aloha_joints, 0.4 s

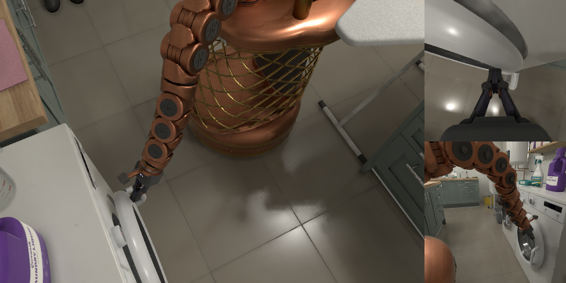R joints -65 24 21 18 72 -5 110, 632 419 566, 56 16 -81, 27 -96 0, 0. Torso joints 469. Camera 593 853 1673, -20 -40 -89, -89 45 0
[-1.137, 0.428, 0.361, 0.310, 1.257, -0.087, 1.917, 0.00, 0.469]

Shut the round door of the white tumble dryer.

[-1.079, 0.436, 0.320, 0.303, 1.315, -0.083, 1.896, 0.00, 0.469]
